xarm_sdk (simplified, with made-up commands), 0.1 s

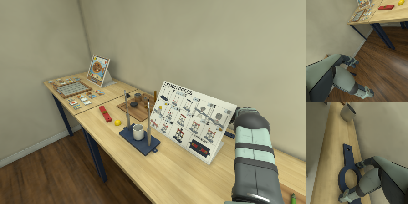R 434 -734 862, 0 0 -100, 86 -51 0, 79, tips 13 -8 104, 19 82 106, 5 86 105, -9 34 55. L 423 269 1107, -1 0 -100, -100 -9 1, 72, tips 12 3 105, 20 -82 105, 6 -81 105, -8 -34 55. Base. Head -34 30. Camera 128 -52 1422, 72 -48 -51, -56 -83 0
right.set_servo_cartesian([434.0, -733.6, 861.7, -179.9, 0.2, 59.5])
right.set_gripper_position(833)
right.move_thumb(12.8, -7.6, 103.9)
right.move_index(19.2, 82.1, 106.4)
right.move_middle(5.2, 86.0, 104.9)
right.move_ring(-8.6, 33.6, 55.4)
left.set_servo_cartesian([423.1, 268.7, 1107.1, 179.6, 0.0, -85.1])
left.set_gripper_position(756)
left.move_thumb(12.5, 2.7, 104.7)
left.move_index(20.4, -81.9, 105.4)
left.move_middle(5.7, -81.4, 105.4)
left.move_ring(-8.3, -34.0, 55.1)
base.move(0.0, 0.0, 0.0)
head.move(-33.8, 30.4)

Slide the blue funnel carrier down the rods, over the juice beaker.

right.set_servo_cartesian([433.5, -733.5, 860.1, -179.9, 0.2, 59.5])
right.set_gripper_position(842)
right.move_thumb(12.7, -7.7, 103.8)
right.move_index(20.2, 88.0, 104.4)
right.move_middle(5.2, 85.9, 105.0)
right.move_ring(-8.6, 33.6, 55.3)
left.set_servo_cartesian([423.3, 268.9, 1107.2, 179.6, -0.2, -85.1])
left.set_gripper_position(759)
left.move_index(20.4, -82.1, 105.4)
left.move_middle(5.6, -80.7, 105.4)
left.move_ring(-8.2, -34.1, 54.5)
base.move(0.0, -0.1, 0.0)
head.move(-33.7, 30.4)
